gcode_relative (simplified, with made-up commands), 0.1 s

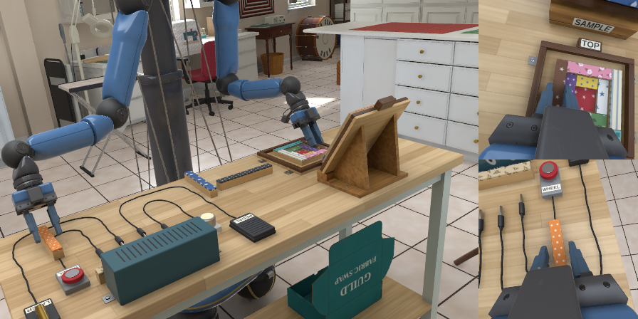R 269 -717 41, 58 -12 -81, -19 -98 0, 41. L 480 183 41, 56 -13 -82, -23 -97 0, 23. Camera 1307 -1098 585, -64 68 -36, 74 66 -8

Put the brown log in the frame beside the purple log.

T1 G91 G1 X0.0 Y0.0 Z0.0 A-0.2 B-0.1 C0.0 S41.1
T2 G91 G1 X0.0 Y0.0 Z0.0 A0.0 B0.0 C0.0 S1.1
